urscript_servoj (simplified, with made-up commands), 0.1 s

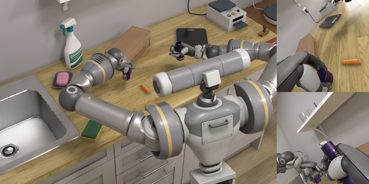R joints 118 56 -114 106 42 29 117, 606 -57 207, -27 95 -15, 91 30 29, 0, tips 1 48 93, 15 33 77, 5 32 62, -6 22 59, -14 24 65. L joints 121 52 -101 106 85 -51 23, 645 140 110, -2 -2 -100, -81 58 1, 26, tips 12 -20 104, 20 -58 105, 5 -59 105, -8 -36 47, -18 -35 42. Torso joints 197. Camera -750 573 1335, 70 -24 -67, -34 -94 -1
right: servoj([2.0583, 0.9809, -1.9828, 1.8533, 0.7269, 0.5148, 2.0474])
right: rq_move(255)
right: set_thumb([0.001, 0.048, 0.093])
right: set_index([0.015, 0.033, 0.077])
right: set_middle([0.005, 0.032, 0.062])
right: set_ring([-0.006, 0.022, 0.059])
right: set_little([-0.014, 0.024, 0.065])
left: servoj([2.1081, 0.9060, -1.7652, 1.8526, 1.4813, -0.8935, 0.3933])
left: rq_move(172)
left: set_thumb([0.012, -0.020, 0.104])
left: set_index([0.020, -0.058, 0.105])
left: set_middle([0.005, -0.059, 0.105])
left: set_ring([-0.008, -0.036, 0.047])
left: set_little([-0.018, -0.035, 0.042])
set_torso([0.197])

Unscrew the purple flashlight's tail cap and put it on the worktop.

right: servoj([2.0542, 0.9789, -1.9832, 1.8516, 0.7272, 0.5148, 2.0450])
right: set_thumb([0.008, 0.074, 0.073])
right: set_index([0.014, 0.031, 0.075])
right: set_middle([0.006, 0.028, 0.058])
right: set_ring([-0.008, 0.023, 0.052])
right: set_little([-0.013, 0.023, 0.059])
left: servoj([2.0561, 0.9033, -1.7901, 1.8159, 1.5534, -0.8188, 0.1685])
left: rq_move(220)
left: set_thumb([0.013, -0.034, 0.101])
left: set_index([0.019, -0.052, 0.104])
left: set_middle([0.006, -0.052, 0.103])
left: set_ring([-0.008, -0.037, 0.047])
set_torso([0.198])
